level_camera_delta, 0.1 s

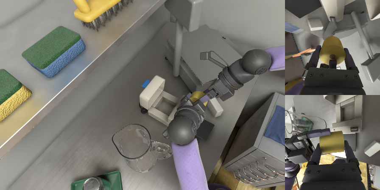R 130 481 281, -65 76 -10, 47 50 72, 57. L 110 492 268, 37 60 71, -57 -45 69, 59. Camera 678, -10 84 54, 99 12 0

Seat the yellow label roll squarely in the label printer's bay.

R500500500499500500494 L500499500501500500509
